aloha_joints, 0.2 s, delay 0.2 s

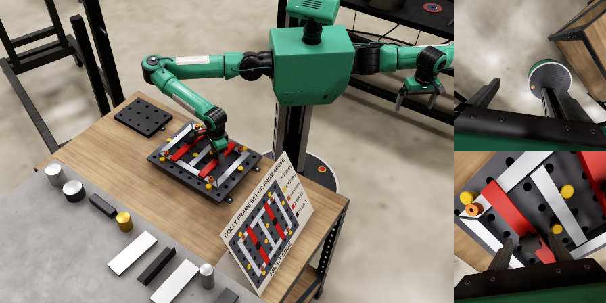R joints 25 93 -30 135 -92 85 -69, 364 -409 97, 0 0 -100, -92 -40 0, 64. L joints 126 72 -91 126 -60 109 -121, 382 333 332, 0 0 -100, 0 -100 0, 110. Torso joints 614. Base. Camera 1555 -395 1411, -68 2 -74, 5 100 -3
[2.204, 1.250, -1.596, 2.200, -1.055, 1.900, -2.106, 1.00, 0.437, 1.618, -0.521, 2.356, -1.600, 1.480, -1.212, 0.58, 0.614, 0.000, 0.000, 0.000]

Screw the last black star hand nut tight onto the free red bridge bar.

[2.204, 1.250, -1.596, 2.200, -1.055, 1.900, -2.106, 1.00, 0.431, 1.615, -0.513, 2.355, -1.599, 1.485, -2.088, 0.58, 0.614, 0.000, 0.000, 0.000]
